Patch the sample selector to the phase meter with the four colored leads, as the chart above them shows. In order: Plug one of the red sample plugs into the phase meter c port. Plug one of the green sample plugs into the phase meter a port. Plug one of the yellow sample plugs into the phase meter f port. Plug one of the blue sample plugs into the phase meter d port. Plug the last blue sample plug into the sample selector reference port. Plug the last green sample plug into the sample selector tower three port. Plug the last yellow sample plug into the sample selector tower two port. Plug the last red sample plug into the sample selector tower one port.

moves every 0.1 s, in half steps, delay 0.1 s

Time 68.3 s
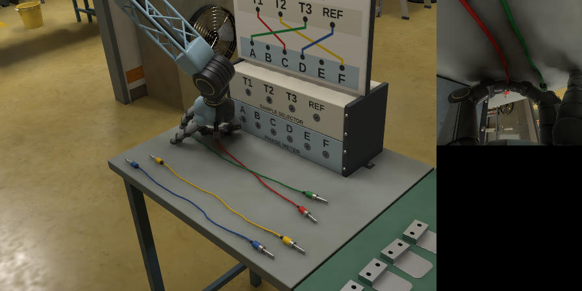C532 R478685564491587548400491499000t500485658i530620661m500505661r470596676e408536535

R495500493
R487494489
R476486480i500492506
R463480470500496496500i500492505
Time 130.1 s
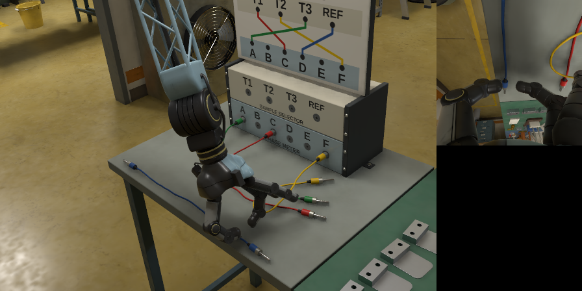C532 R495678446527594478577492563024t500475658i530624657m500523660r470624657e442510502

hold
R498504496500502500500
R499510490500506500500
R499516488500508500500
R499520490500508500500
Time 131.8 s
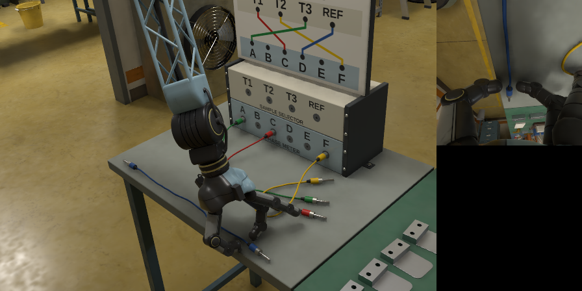C532 R494684444526594477580492559024t500475658i530625657m500523660r470624657e444515500

R498488504
R495474508
R493464509
R491468509
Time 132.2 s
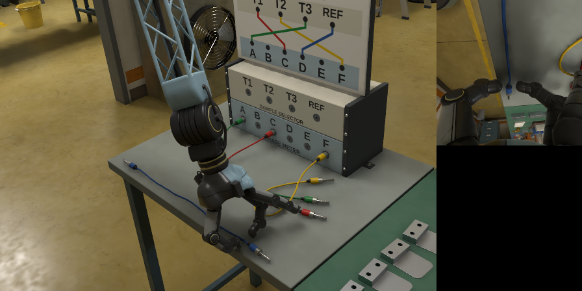C532 R494681445526594477580492559024t500475658i530625657m500523660r470624657e443511501

R493480507
R498492504
hold
hold
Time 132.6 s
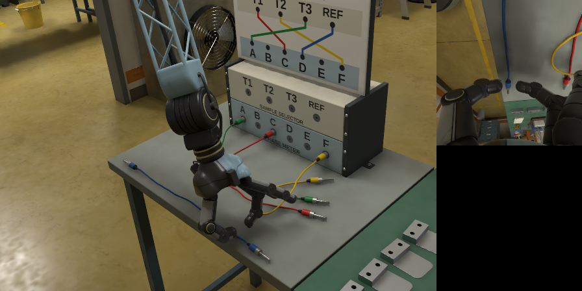C532 R493677446526594477580492559024t500475658i530625657m500523660r470624657e442508502

R504504496
R507506491
R509512489
R509516489500498500500
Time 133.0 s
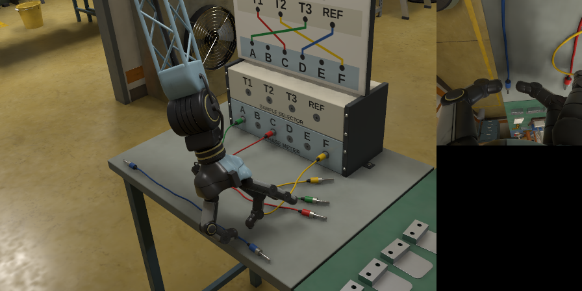C532 R494678445526594477580492559024t500475658i530625657m500523660r470624657e444509500

R507518491
R507518493
R504518496
R502516496
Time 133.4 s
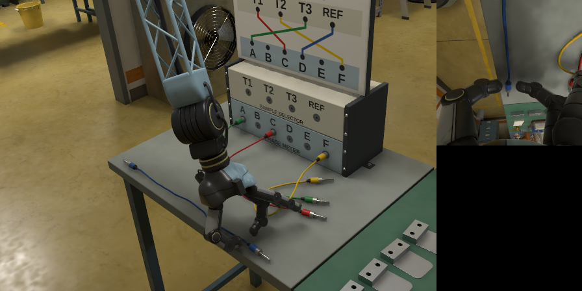C532 R495682444526594477580492560024t500475658i530625657m500523660r470624657e445513498

R500512498
R500506500
hold
R500502500
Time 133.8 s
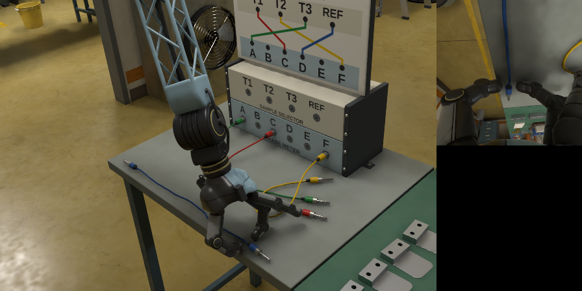C532 R495684443526594477580492560024t500475658i530625657m500523660r470624657e445515498

hold
hold
R504502496t500502500m500498500
R505504494t500505500m500495500
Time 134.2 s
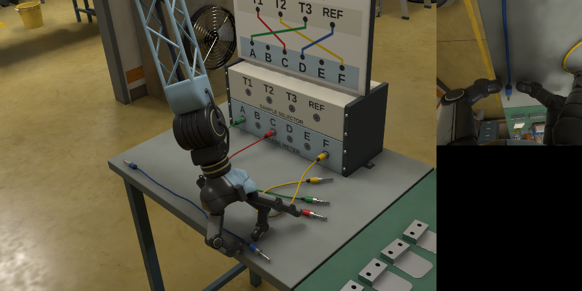C532 R496684443526594477580492560024t500475658i530625657m500523660r470624657e445515498

R505504494m500495500
Rm500495500
Rt500503501m500495500
Rm500495500
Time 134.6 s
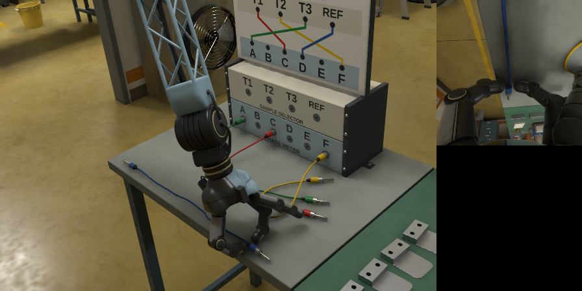C532 R496685442526594477580492560014t500480657i530625656m500517660r470624657e446515497

Rt500503501m500495500
Rt500503501m500495500
Rt500504501m500495500
Rt500501499m500497498
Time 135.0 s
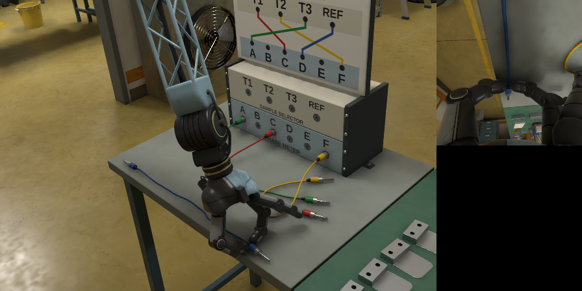C532 R496684442526594477580492560007t500482658i530625656m500513661r470624657e446515497

Rt500505497i500495505m500489494r500495504
Rt500509494i500493506m500483489r500493506
Ri500493506m500485491r500493506
Rt500509495i500492506m500485491r500492506
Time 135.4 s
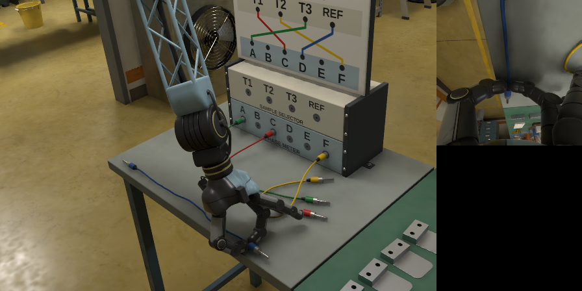C532 R496685442526594477580492560001t500484657i530622659m500508659r470620661e445516497

R498492500t500508496i500492506m500487493r500492506
R498478502500498500500t500509496m500486492r500492506
R503460510500492500500i500492506r500492505
R506446523500484500500t500506498i500492505m500491496r500492505e488452519
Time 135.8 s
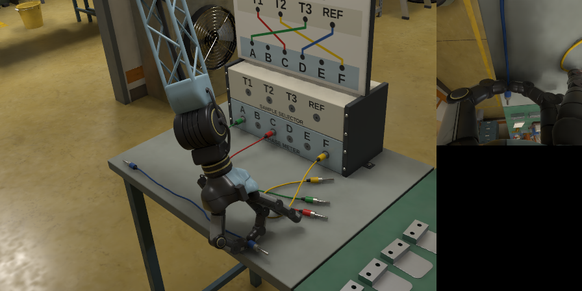C532 R496682443527594478579492561000t500484657i530615665m500508659r470611668e445512499

R508438539500472502500t500505498i500492505m500492496r500492505e479452532
R511438555502460502500t500506497i500492505m500490495r500492505e472452540
R514446564502454502500t500508496i500492505m500488493r500492504e470460539
R514456568502452500500t500509496i500492505m500486492r500496502e475468532
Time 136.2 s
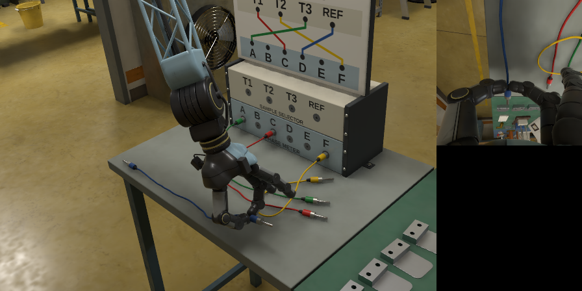C532 R498669453530594486562492578001t500484657i530606671m500508660r470601674e439502507

R515464570502452500500t500510495i500491504m500485491r500497501e477476528
R515472570502452502500t500511495i500494503m500483490r500497501e477484528
R513482574502452502500t500511494i500496502e482494522
R513486574502452502500i500498501
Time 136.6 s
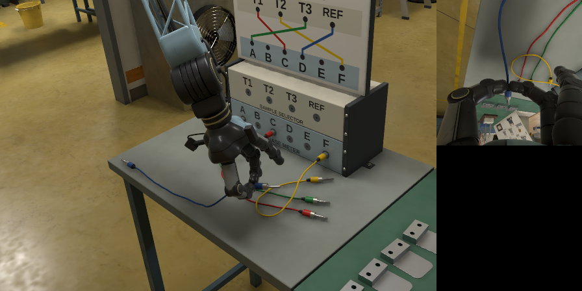C532 R502662468532595498530491595000t500485658i530597675m500508660r470596676e434498513

R513492572502452502500i500498501
R515496572502452500500
R515504572502452500500
R515508574500452502500
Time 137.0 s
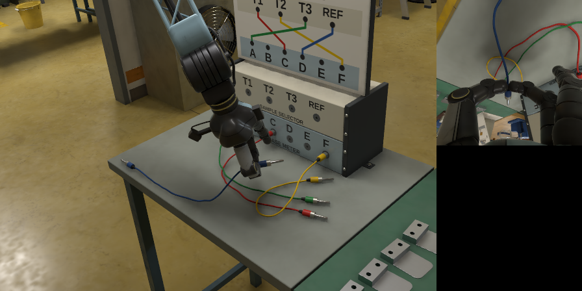C532 R505660484529595510494491599000t500485658i530595676m500508660r470595676e432499515

R515514574500452502500e497526508
R515520574502452502500e497534508
R515526574502452502500e499544506
R517530574500452502500
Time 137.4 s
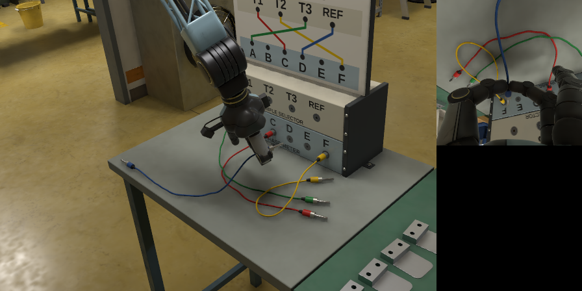C532 R508664500522596520459490591000t500485658i530595676m500508660r470595676e431506517

R520536568500456502500
R520538560502464500500
R522534546502478500500
R519526534502490500500
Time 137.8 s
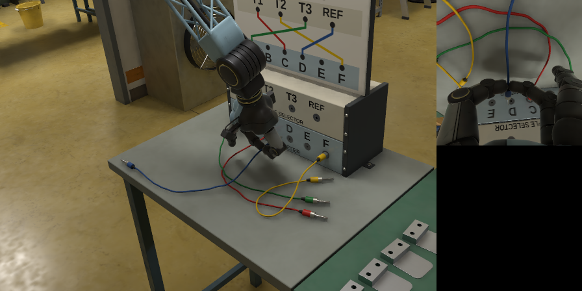C532 R512672515513596525434490574000t500485658i530595676m500508660r470595676e431517517

R512516519
R507508509t500508496i500499500m500487493r500499501
R504502502t500507497m500489494
Rt500505498m500491496r500498501
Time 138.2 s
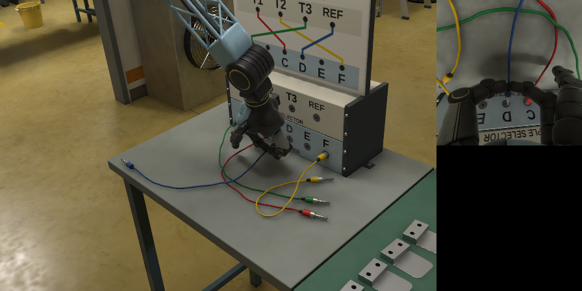C532 R514675518512596526432489573000t500485658i530594677m500509660r470595676e432521516

Rr500499500
R500500500m500491495
Rt500506497
hold
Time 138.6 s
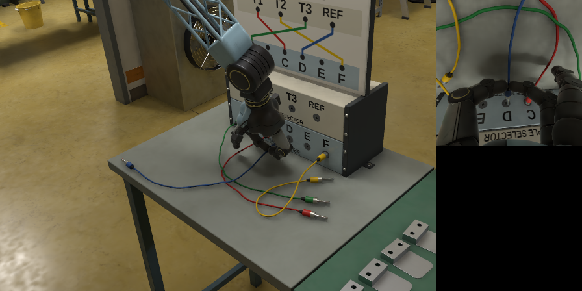C532 R514675519513596526432489573001t500485658i530594677m500509661r470594677e432521516

hold
R506500501493498505500t500505497i500501500m500492495r500501500
R514502503489496511500
R517506510489496509500m500492496
R517508512m500493496
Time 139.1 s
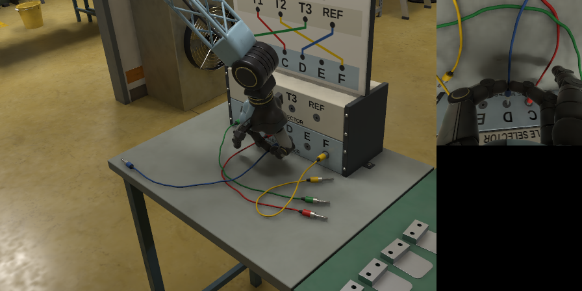C532 R516676519508597521432490572001t500485658i530595676m500509661r470595677e431526517

R513504515
R509500515
R509496515t500504498i500501499r500501499
R511496513502500498500
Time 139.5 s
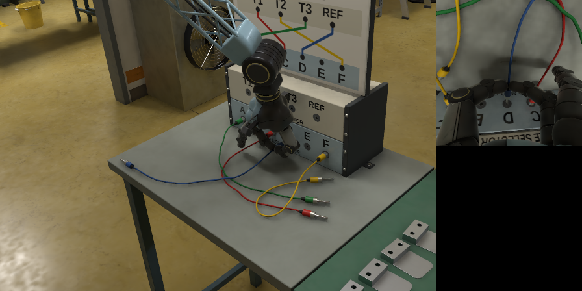C532 R519676522507598520431490572001t500485658i530595676m500509661r470595677e431529516

R513496513504498496500t500505497m500492495
R517496516507496495500t500506497m500491495
R517498516507494495500t500507496m500490494
R520498518507494493500i500499501m500489494r500499500
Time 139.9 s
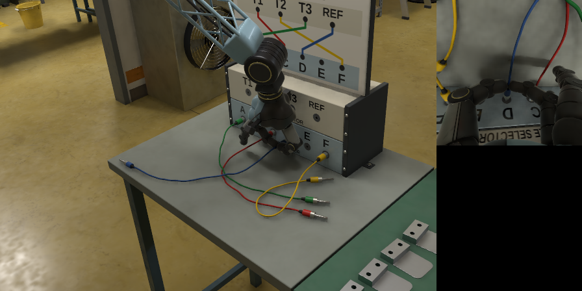C532 R521676524509597523430490571001t500484658i530596676m500509661r470596676e432529515

R524496522507494493500t500508496m500487493
R524498522507494493500t500508495
R516496518
R515494515t500508496
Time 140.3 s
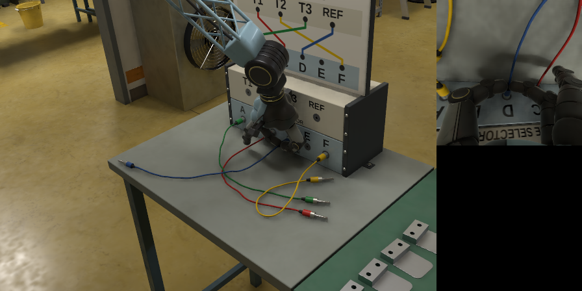C532 R523677526512596527427490568001t500485658i530595676m500509660r470594676e433529513

hold
hold
R511494511
R505494507
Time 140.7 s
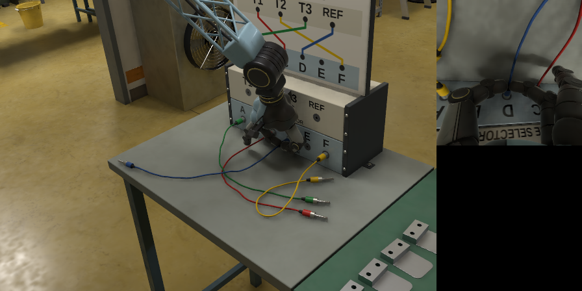C532 R523677526512595527427490568001t500485658i530595676m500509660r470594676e433529513

R500496504
R498496500500496500500
R498496500
hold
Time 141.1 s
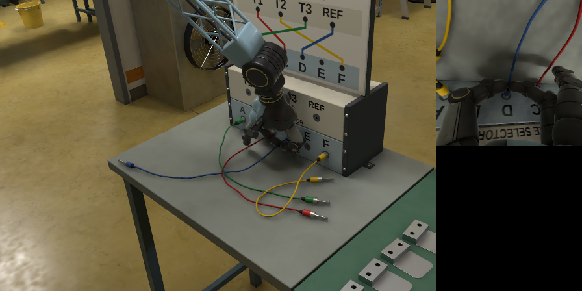C532 R523676526512595528426490567001t500484659i530595676m500509661r470594676e433528514

hold
R498498500
Rt500506495i500506497m500492494r500506498
R496498498t500499497i500517491m500503497r500515492
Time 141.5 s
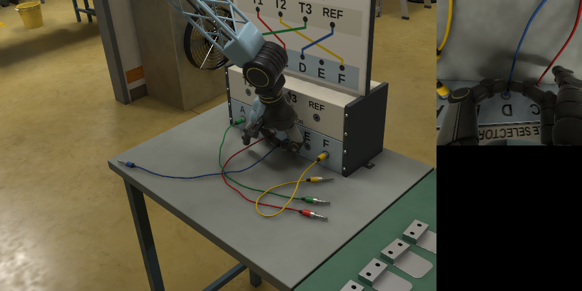C532 R523676526512595528426490567001t500484659i530595676m500508661r470594676e433528514

R494496495t500492499i500521488m500512499r500522487
R483486490500494500500t500491500i500519488m500514500r500520487
R469476485500488500500t500492500i500513490m500512501r500514490
R451474483500478498500t500496500i500509492m500506501r500510492
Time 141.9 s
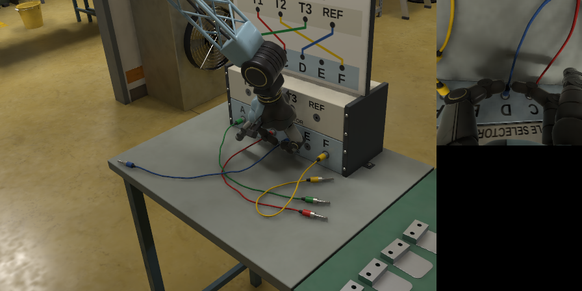C532 R520674524511595528424490565018t500478658i530617664m500519660r470617663e433523515

R435476488500466498500
R418480492500456500500
R408484497500450500500i500508493
R401490501500448500500
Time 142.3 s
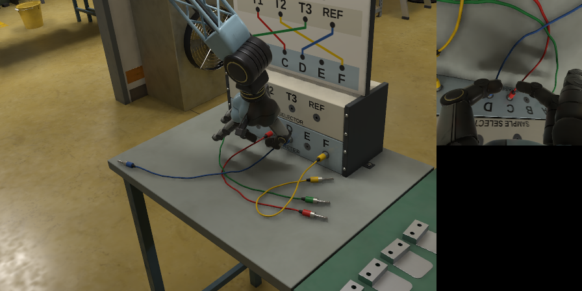C532 R505669522505595531410491542024t500475658i530619662m500523660r470624657e430512518

R401492503500446502500i500505496
R399498504500446502500i500502498
R399500506500448500500
R397502506500448502500
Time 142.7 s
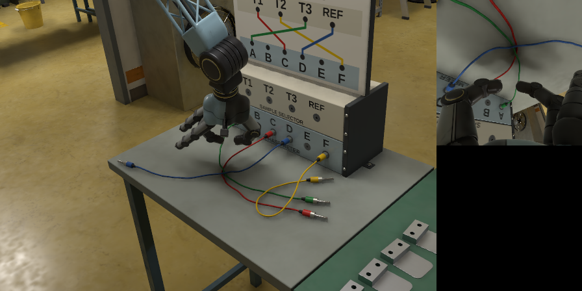C532 R483668523493595531400492504025t500475658i530624657m500523660r470624657e425506524

R399500506500448502500
R399502506500448502500
R399506506500448502500
R399508506500448500500
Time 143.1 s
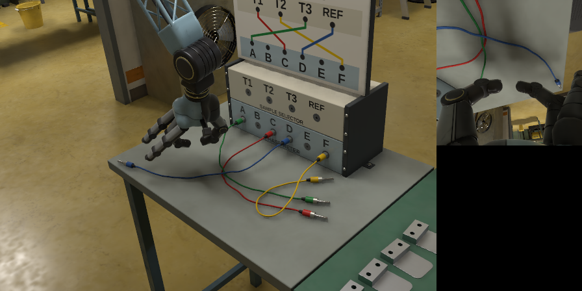C532 R461668524482595526406492465025t500475658i530625657m500523660r470624657e417503531

R399510506502448500500
R399512506500448502500
R403516505500448502500
R415522506500452502500
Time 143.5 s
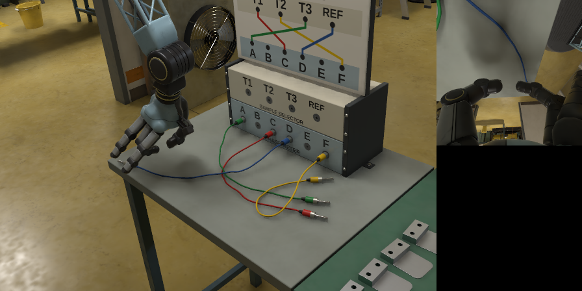C532 R439671525474595518427493432025t500475658i530625657m500523660r470624657e407503538

R427528505500460502500
R447532503500472500500
R466532503500482500500
R482524504
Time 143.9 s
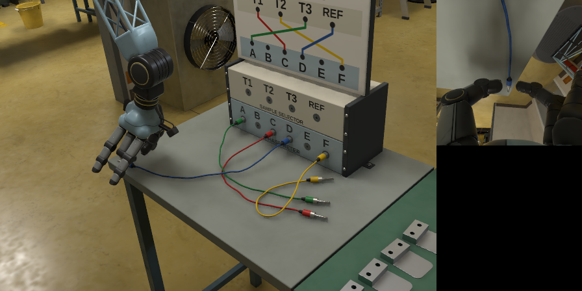C532 R425677526470595511448493415025t500475658i530625657m500523660r470624657e401508543

R492514501
hold
hold
hold
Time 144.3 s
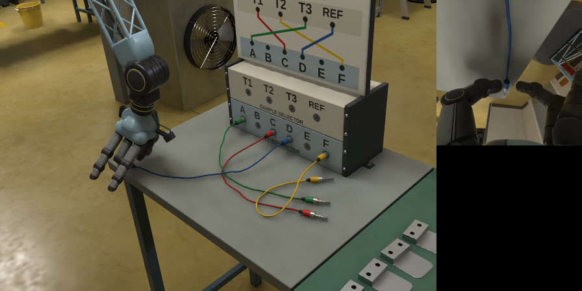C532 R423679526469595510449493414025t500475658i530625657m500523660r470624657e401509543

hold
R498502504
R495506508500502500500
R493510507500504500500
R493514505500504500500
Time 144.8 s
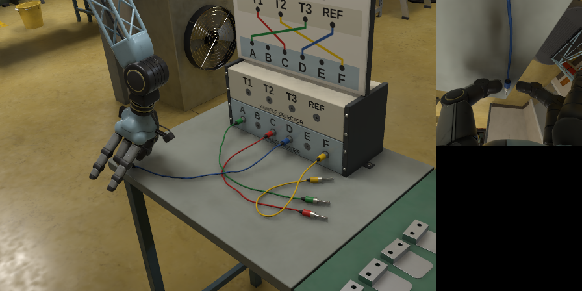C532 R422681527469595510448492415025t500475658i530625657m500523660r470624657e400510543

R496516504500504500500
R496518504
R498516502
R498512500
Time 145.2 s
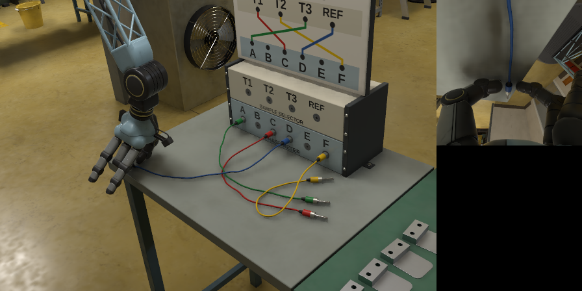C532 R422684528469595511447492416025t500475658i530625657m500523660r470624657e400513543

R500508500
R500508498
R500508498
Rt500499502
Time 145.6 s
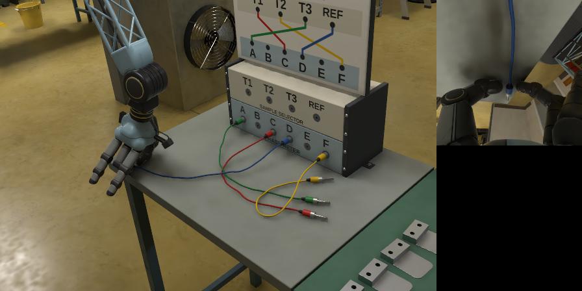C532 R422685528470595511447493416023t500476656i530625657m500523660r470624657e401514543

hold
Rt500499503
Rm500498500
Rt500503502m500495500
hold
Rm500495500
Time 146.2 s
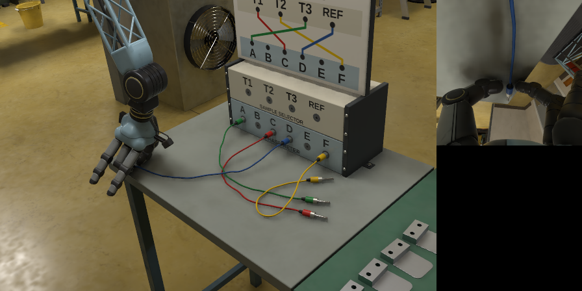C532 R422685529470595512447493416018t500478656i530625657m500519660r470624657e401514543

Rt500502502m500495500
Rt500502502m500495500
Rm500495500
Rt500503501m500495500
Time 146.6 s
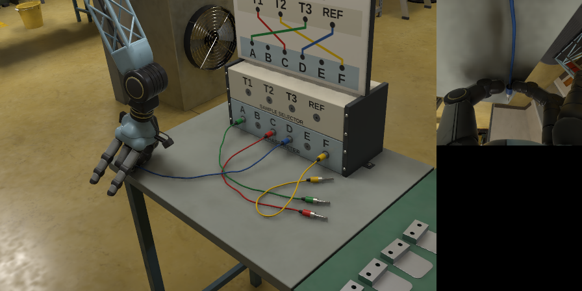C532 R422685529470595511447493416010t500480657i530625657m500514660r470624657e401514543

Rt500503501m500495500
Rt500503501m500495500
Rt500500501i500499501m500497498
Rt500504498i500495504m500491494r500495504
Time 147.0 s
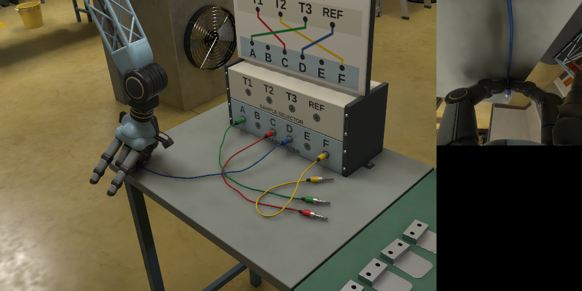C532 R422685528470595511447493416006t500482657i530625657m500511661r470624657e401514543

Rt500508496i500493506m500485491r500493506
Rt500509496i500493506m500484490r500492506
R498504498t500510496i500492506m500483490r500492506
R503496494i500492506r500492506
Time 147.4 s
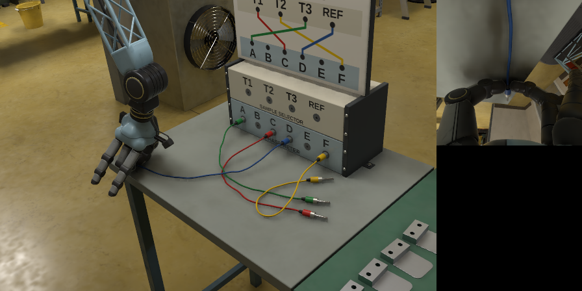C532 R422685528470595511447493416006t500482657i530617663m500511660r470616664e401514543

R511486491500502502500i500492506r500492505
R527470487500508502500i500492505m500487493r500492505
R544456482500514500500t500505498i500492505m500492496r500492505
R567448476500528498500t500504499i500492505m500493497r500492505
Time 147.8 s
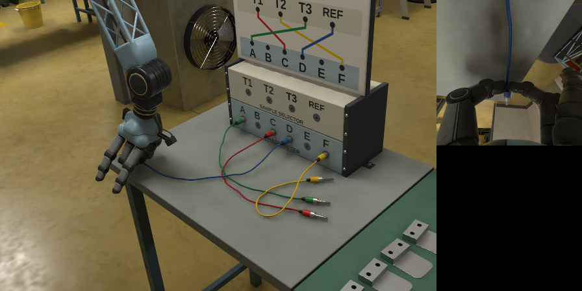C532 R427679526470595513442493419001t500484657i530607670m500508659r470607670e404509541

R585446472500542498500i500492505r500492504
R595452469500548498500t500505498m500492496r500491504
R599458469500550498500t500506497m500490494r500493504e546474462
R601462470500552498500t500507497i500499500m500488494
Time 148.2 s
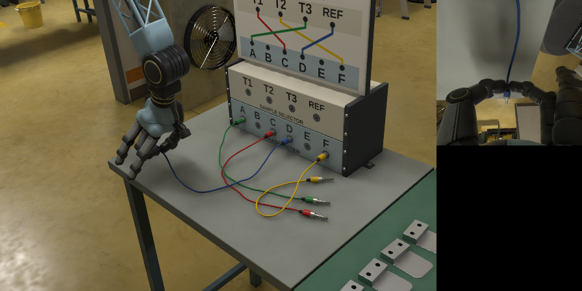C532 R447669520478595522418494443001t500483657i530600675m500508659r470597675e414501533

R599464473500552498500t500508496m500487492
R599468471498552498500t500509495m500485491
R599470471498552496500t500511495i500498501m500484490
R599472471498552496500i500497501
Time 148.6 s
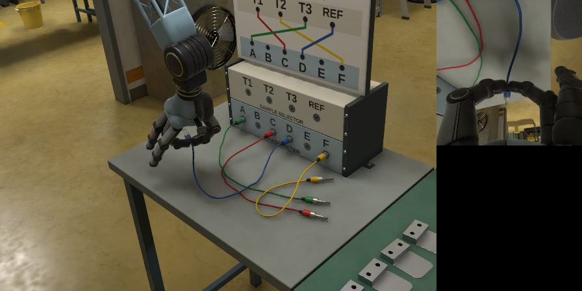C532 R469662514490596527402495480000t500484657i530599675m500507659r470595677e423497525

R599472471498552496500
R599472471498552498500i500497501m500483490
R601472472498552498500
R601474474498552498500
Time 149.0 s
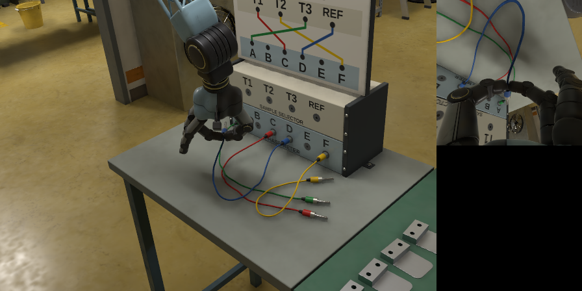C532 R491656508502596527402496519000t500484658i530596676m500507660r470595677e429495518

R601476474496552498500
R601478476496552498500
R601478476496552498500
R592484481498548498500
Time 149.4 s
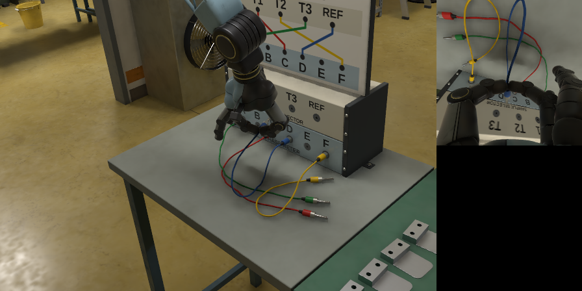C532 R513651502512597522417498555000t500484658i530595676m500507660r470595677e433497514

R582490488498542498500
R566498498498528498500
R550506505498514498500
R530508505
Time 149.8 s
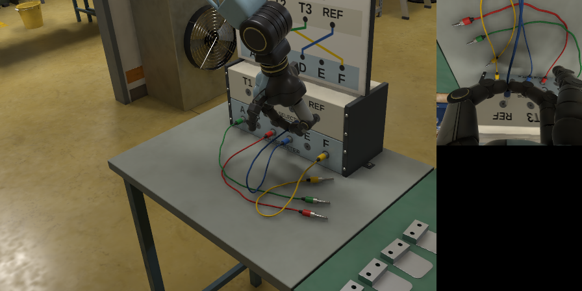C532 R528650501517597517431499572000t500484658i530595676m500507660r470595677e435504512

R514506503i500499500m500485491r500499500
R504500502500500498500t500508495m500486492
Rt500505497i500498501m500491495r500498500
Rr500499500
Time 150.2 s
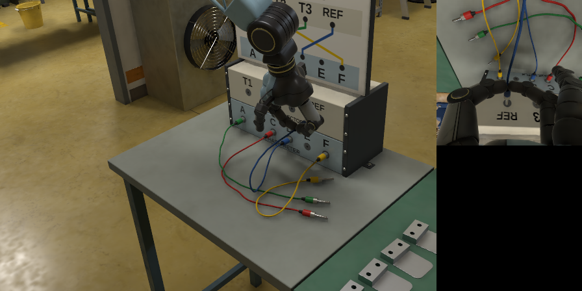C532 R530651501518597517431500573000t500484658i530594676m500508660r470593677e435506512

Ri500500501r500501500
R500500500i500501500m500491495
R498500502498500504500
R498502504493500505500
R498502504493500505500
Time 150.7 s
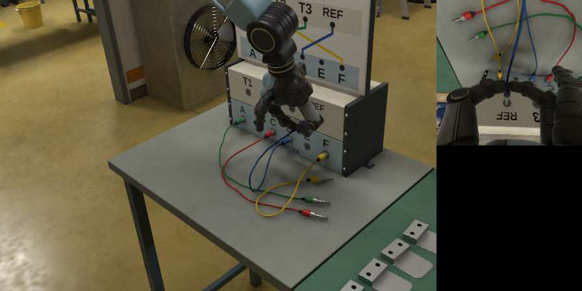C532 R530651502516597516431500573000t500484658i530594677m500508660r470594677e434507513

hold
hold
R502502500500502500500
R504506504502502498500t500505498m500492496
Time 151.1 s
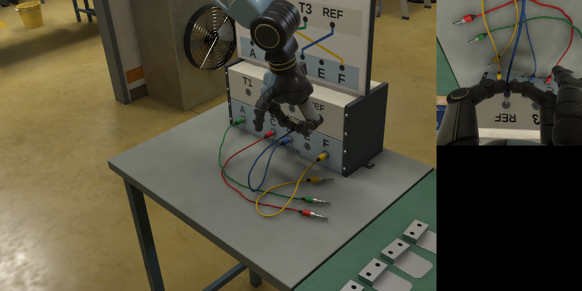C532 R530651502515598514432500573000t500484658i530594677m500508660r470594677e434508514

R507508511m500493496
R513508513
R513504513t500505498m500493496
R511500513
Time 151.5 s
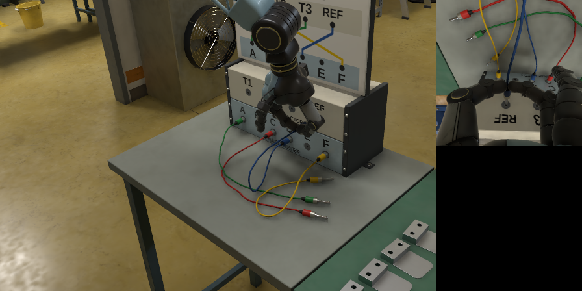C532 R532653504516598514432500573001t500484658i530594677m500508661r470594677e435511513

R511498513r500501499
R511498511502498498500i500501499
R513498511504496496500
R517496516507494495500t500506497m500492495
